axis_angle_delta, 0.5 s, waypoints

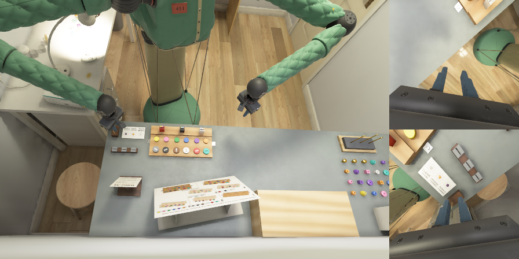R 367 -459 117, 0 1 -100, 60 -80 0, 20. L 547 163 172, 0 0 -100, -98 -18 0, 32. Base. Camera 917 -396 1143, -34 26 -90, 41 91 10

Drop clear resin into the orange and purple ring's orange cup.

right position: -0.7 -2.2 -2.3; rotation: -0.22 -0.01 -0.98 1.5
left position: 0.1 0.0 -0.1; rotation: -0.81 0.58 0.02 0.1
base: 0.0 0.0 0.0
